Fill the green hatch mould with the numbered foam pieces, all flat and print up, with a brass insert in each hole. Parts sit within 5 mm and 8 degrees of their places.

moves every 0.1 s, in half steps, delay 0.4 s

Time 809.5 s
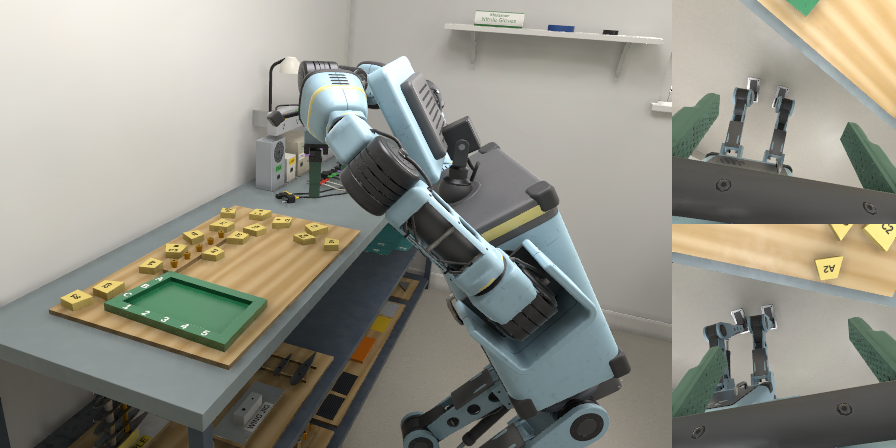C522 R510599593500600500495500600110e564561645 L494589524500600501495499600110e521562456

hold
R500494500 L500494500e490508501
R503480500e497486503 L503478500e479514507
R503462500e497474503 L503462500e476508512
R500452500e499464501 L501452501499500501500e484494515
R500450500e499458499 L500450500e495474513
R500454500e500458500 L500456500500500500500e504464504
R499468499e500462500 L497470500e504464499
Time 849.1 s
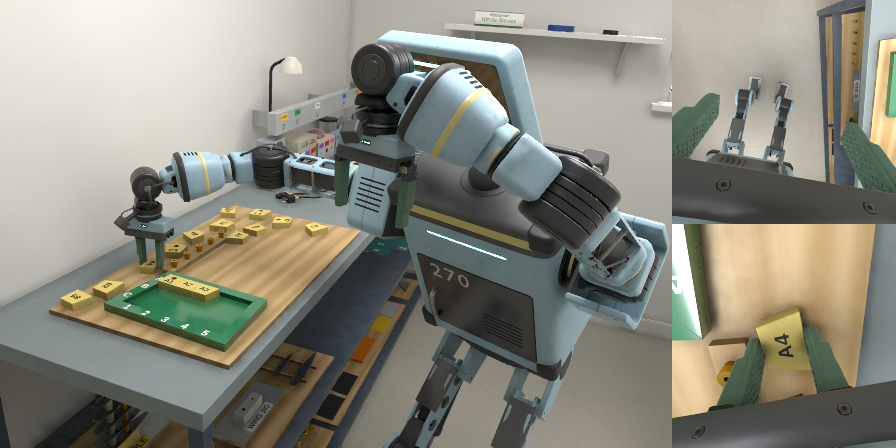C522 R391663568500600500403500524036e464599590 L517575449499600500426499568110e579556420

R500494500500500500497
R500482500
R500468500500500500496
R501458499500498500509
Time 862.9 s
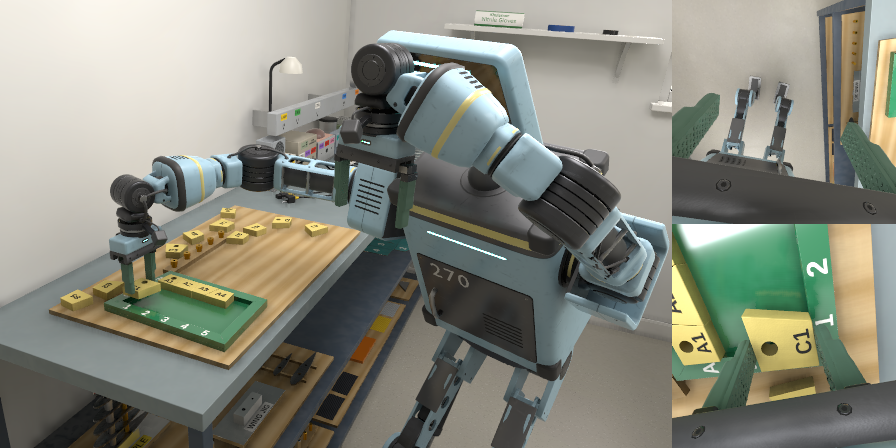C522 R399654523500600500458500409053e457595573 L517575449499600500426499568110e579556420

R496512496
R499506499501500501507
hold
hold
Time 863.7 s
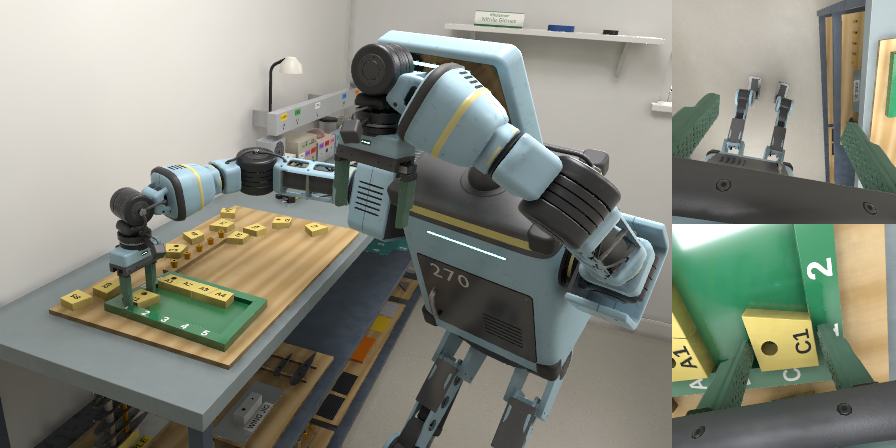C522 R399661522500600500458500409060e457597571 L517575449499600500426499568110e579556420

R501478501
R506470506500498500500
R512466516500496500508
R527470537500490500500
R545478562500482500500
R563488586499476499500
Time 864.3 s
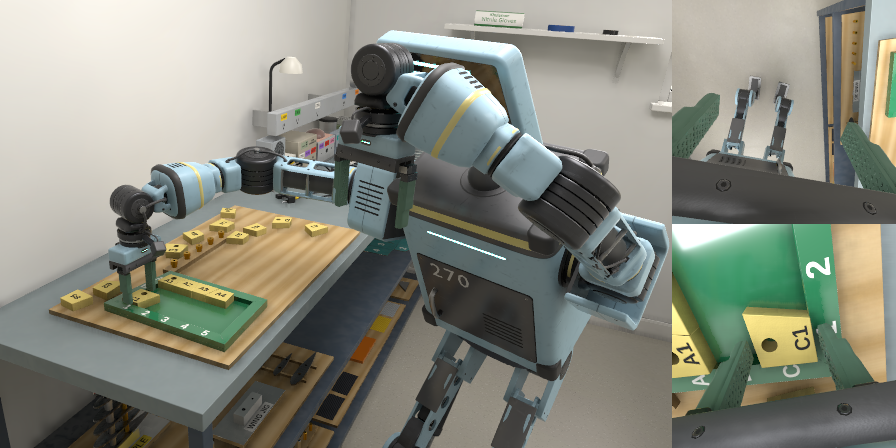C522 R399659522500600500458500409060e457596572 L517575449499600500426499568110e579556420

R577496601499474499500
R582500607500472500500
R582500607501470499500
R582502610501468499500e587550594
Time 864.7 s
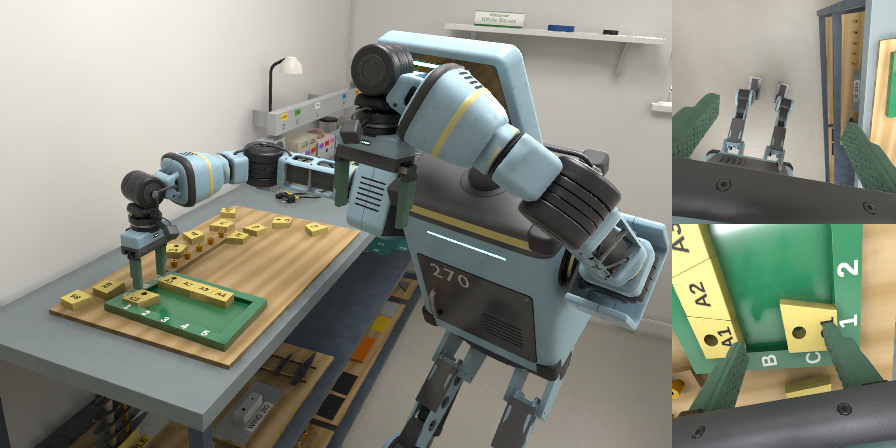C522 R405652530499600500465500406068e460595583 L517575449499600500426499568110e579556420

R582502610501470499500e594548584
R582502610500470497500e603546576
R584502611500470497500e606538565
R584500611500470500500e615516559
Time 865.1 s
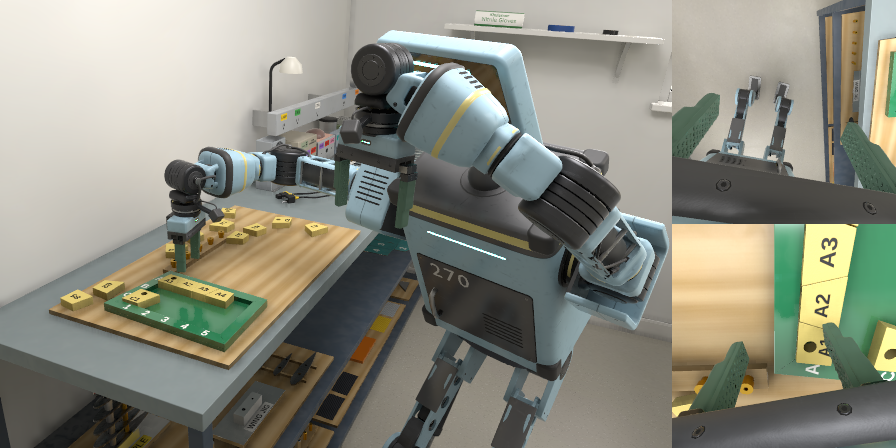C522 R420652549499600500482499402068e475603607 L517575449499600500426499568110e579556420

R584500611500470500500e619512550
R582498610501470499500e619514538
R582502610501470499500e627498531
R582502610500470500500e627480523
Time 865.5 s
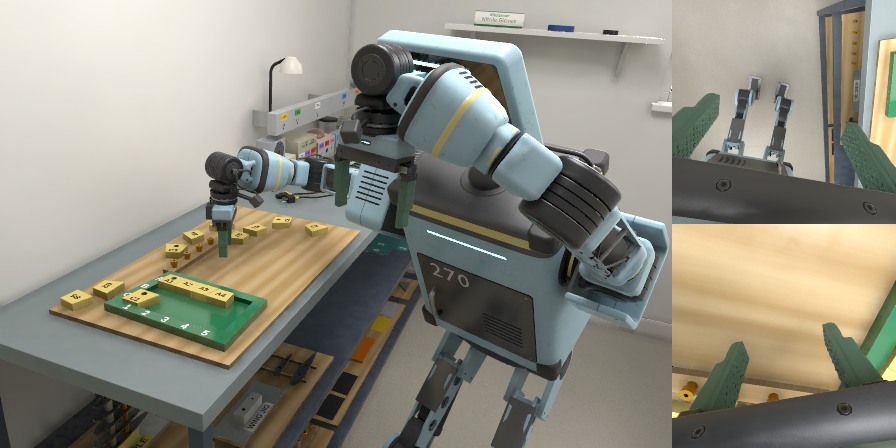C522 R440652576500600499508499400068e497613624 L517575449499600500426499568110e579556420

R582500610500470500500e623488510
R582498610500470500500e616498500
R582500610500470500500
R582504607500470500500
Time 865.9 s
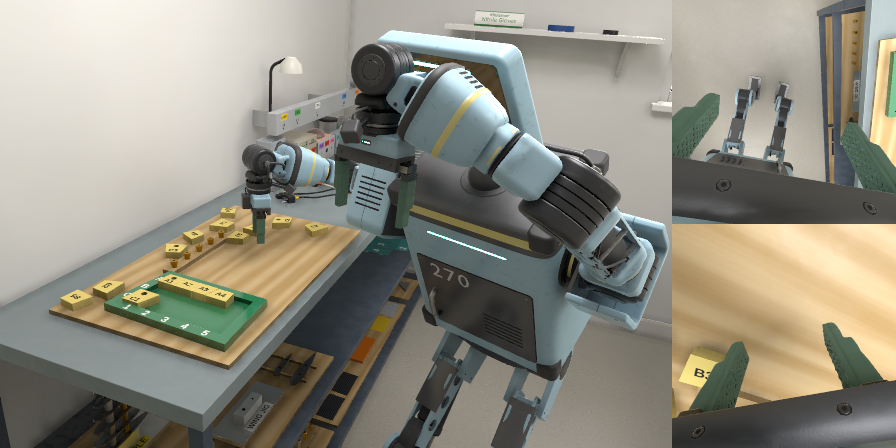C522 R458652600500600500530500405068e524615633 L517575449499600500426499568110e579556420

R580506604500470500500
R566512586501474499500
R551516568501480499500
R533518543500488500500
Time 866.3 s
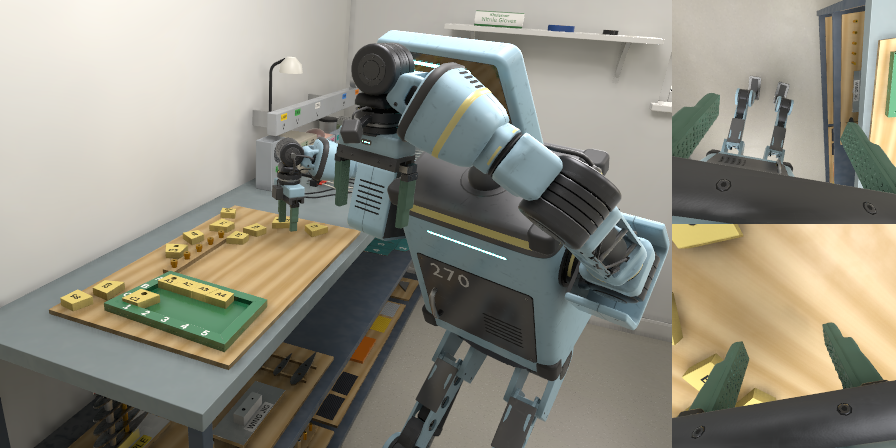C522 R476652623499600500550500414068e550613634 L517575449499600500426499568110e579556420

R516514523500494500500
hold
R500502500
hold
